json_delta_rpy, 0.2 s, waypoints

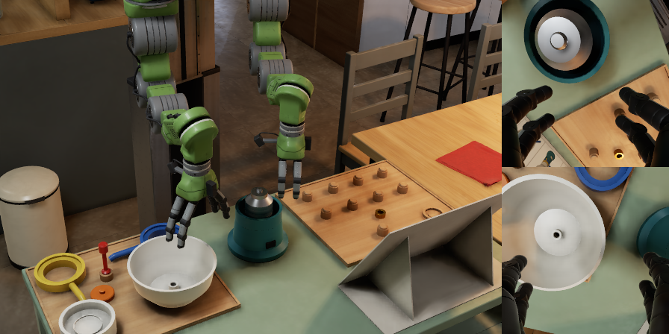R 493 -368 183, 0 0 -100, -14 99 0, 126, tips 18 -74 147, 18 74 147, -18 74 147, -18 -74 147. L 491 -83 178, 0 -1 -100, -72 69 -1, 75, tips 19 45 146, 18 -45 147, -18 -45 147, -18 45 147. Base. Camera 1540 -1131 1144, -64 56 -53, 65 76 2

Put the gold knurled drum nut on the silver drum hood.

{"right": {"position": {"x": -0.1, "y": -0.1, "z": 0.2}, "rotation": {"roll": -0.1, "pitch": 0.0, "yaw": 0.0}, "ring": {"ring_x": 0.0, "ring_y": 0.1, "ring_z": 0.0}}, "left": {"position": {"x": 19.3, "y": 47.6, "z": -16.8}, "rotation": {"roll": 0.5, "pitch": 0.1, "yaw": -2.5}, "thumb": {"thumb_x": 0.0, "thumb_y": 0.1, "thumb_z": 0.0}, "index": {"index_x": 0.0, "index_y": -0.6, "index_z": 0.0}, "middle": {"middle_x": 0.0, "middle_y": -0.3, "middle_z": 0.0}, "ring": {"ring_x": 0.0, "ring_y": 1.1, "ring_z": 0.0}}, "base": {"forward": 0.0, "left": 0.2, "turn_left": 0.0}}
